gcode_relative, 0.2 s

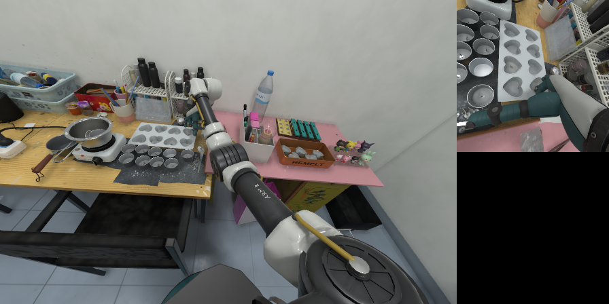R 686 -338 67, -27 -3 -96, 91 33 -26, 96, tips 95 -23 82, 20 42 63, 5 136 116, -13 115 118, -21 37 55. Base. Head -38 36. Camera 169 -57 543, 49 -49 -72, -60 -79 13

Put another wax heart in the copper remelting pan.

G91 G1 X-0.1 Y-1.7 Z0.3 A0.0 B0.0 C0.0 S95.6
